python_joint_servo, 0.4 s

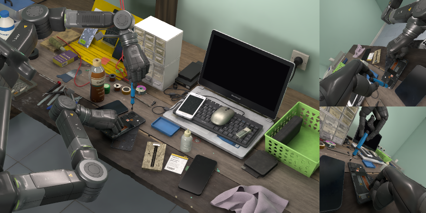R joints 84 -20 -91 88 8 -105 96, 471 230 19, 42 7 -91, 91 -2 42, 0, tips 21 44 80, 17 48 125, 6 43 74, -10 40 66, -22 38 60. L joints -50 114 71 82 134 -73 -65, 543 345 137, 8 -5 -100, -26 96 -7, 2, tips 18 -35 124, 16 -58 125, 7 -45 62, -10 -43 56, -22 -42 51. Torso joints 129. Camera 329 -1141 1264, 16 76 -63, 99 -15 7
right.servo_j([1.461, -0.347, -1.580, 1.530, 0.136, -1.827, 1.681])
right.gripper.move(0.000)
right.move_thumb(0.021, 0.044, 0.080)
right.move_index(0.017, 0.048, 0.125)
right.move_middle(0.006, 0.043, 0.074)
right.move_ring(-0.010, 0.040, 0.066)
right.move_little(-0.022, 0.038, 0.060)
left.servo_j([-0.880, 1.985, 1.242, 1.435, 2.340, -1.274, -1.137])
left.gripper.move(0.002)
left.move_thumb(0.018, -0.035, 0.124)
left.move_index(0.016, -0.058, 0.125)
left.move_middle(0.007, -0.045, 0.062)
left.move_ring(-0.010, -0.043, 0.056)
left.move_little(-0.022, -0.042, 0.051)
torso.move(0.129)

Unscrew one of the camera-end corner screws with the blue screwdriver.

right.servo_j([1.462, -0.348, -1.580, 1.526, 0.137, -1.825, 1.679])
right.move_index(0.016, 0.054, 0.127)
right.move_middle(0.006, 0.044, 0.074)
right.move_little(-0.022, 0.038, 0.061)
left.servo_j([-0.889, 1.982, 1.235, 1.436, 2.339, -1.266, -1.135])
left.gripper.move(0.000)
left.move_thumb(0.021, -0.056, 0.116)
left.move_index(0.020, -0.036, 0.115)
left.move_middle(0.006, -0.045, 0.063)
left.move_ring(-0.011, -0.044, 0.055)
